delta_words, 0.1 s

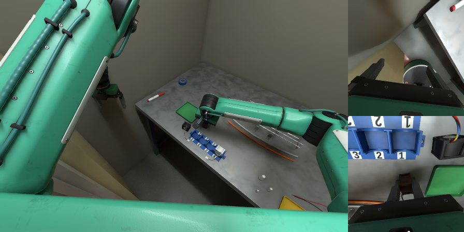R 178 620 459, 13 97 22, -85 0 53, 28. L -313 501 487, 0 100 0, 100 0 -5, 110. Camera 645, 0 77 64, 100 0 0

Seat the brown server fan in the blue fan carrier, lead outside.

R up 21 near 3 cw 1 close 28 L right 0 tipaway 0
